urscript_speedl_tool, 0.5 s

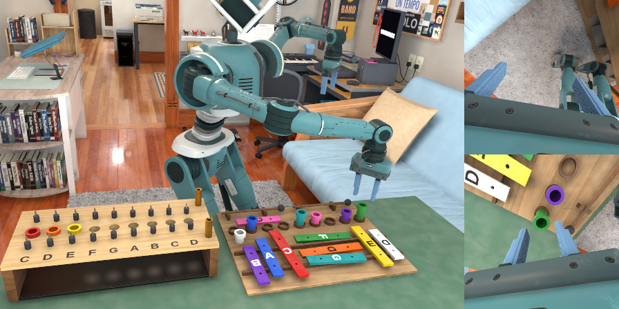R 451 598 1088, 0 100 0, -83 0 56, 43. L 428 410 1644, 0 100 0, -51 0 -86, 110. Base. Camera 704, 3 41 91, 100 -6 0

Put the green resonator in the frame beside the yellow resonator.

speedl(in_tool([-0.002, -0.001, 0.063, 0.01, 0.00, -0.01]), a=5) # right
rq_move(155) # right
speedl(in_tool([0.000, 0.000, 0.000, 0.00, 0.00, 0.00]), a=5) # left
rq_move(0) # left
set_base([0.000, 0.000, 0.000])
